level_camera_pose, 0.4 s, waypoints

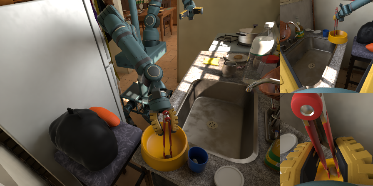R 28 379 300, 12 57 -82, -99 0 -15, 20. L 305 196 1061, -22 8 -97, -96 14 23, 87. Camera 1405, -9 59 80, 99 15 0
R507595325512557418401500485020 L576549515478508403404514523087

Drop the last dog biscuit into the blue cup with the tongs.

R507587325512557419401500485014
